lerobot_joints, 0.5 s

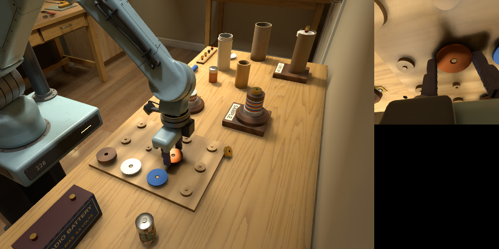R joints -11 38 3 105 -14 43 4, 556 112 31, 1 0 -100, -1 -100 0, 49. Torso joints 495. Camera 785 -280 473, -35 69 -63, 90 44 -2
{"j1.pos": -10.8, "j2.pos": 37.5, "j3.pos": 2.6, "j4.pos": 104.6, "j5.pos": -13.7, "j6.pos": 43.5, "j7.pos": 4.1, "grip.pos": 68, "t1.pos": 494.8}

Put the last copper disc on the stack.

{"j1.pos": -12.2, "j2.pos": 34.3, "j3.pos": 2.6, "j4.pos": 103.7, "j5.pos": -14.8, "j6.pos": 48.3, "j7.pos": 3.9, "grip.pos": 55, "t1.pos": 494.9}
